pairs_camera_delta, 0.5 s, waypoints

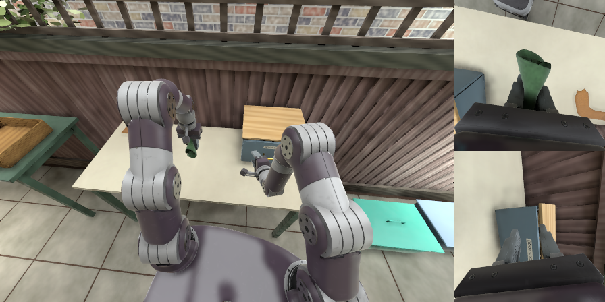R 134 31 785, -15 -44 88, -6 -89 -46, 38. L -156 -24 755, 0 64 77, -99 -8 7, 22. Base. Camera 1669, 0 -63 -77

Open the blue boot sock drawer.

R: position x=+0 y=+0 z=-1 | L: position x=+0 y=+0 z=-1 rotation rx=+0.0 ry=+0.0 rz=-0.1 grip=-10 | base forward=-4 left=-39 turn_left=+0.0
